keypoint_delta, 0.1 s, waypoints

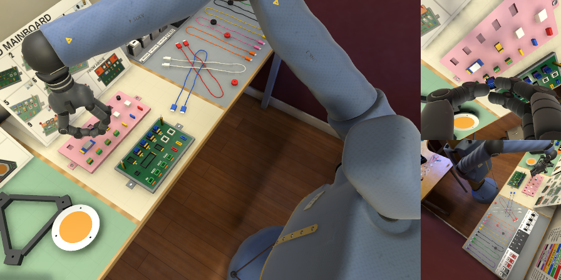R -321 787 495, 18 97 -18, 95 -12 29, 1, tips 0 -14 158, 15 15 161, -15 6 158. Base. Camera 1618, 2 85 52, 100 -3 0

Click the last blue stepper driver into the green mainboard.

R527499469526499528507500542t500505497i500494497m500500500 B500500500
